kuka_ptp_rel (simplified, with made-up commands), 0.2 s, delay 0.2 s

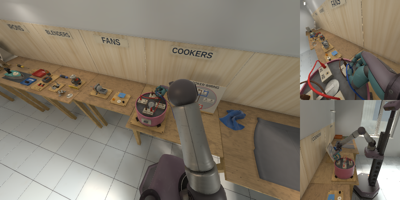R joints -43 54 -32 86 -82 -69 119, 508 388 186, -52 54 -66, 73 68 -2, 0, tips 19 39 105, 19 58 109, 6 45 63, -10 42 56, -22 42 51. Torso joints 696. Base. Camera 9 190 795, 56 28 -78, 45 -89 0

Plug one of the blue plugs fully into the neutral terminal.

PTP_REL {A1 0.11, A2 0.12, A3 0.06, A4 0.13, A5 0.08, A6 -0.05, A7 -0.29}
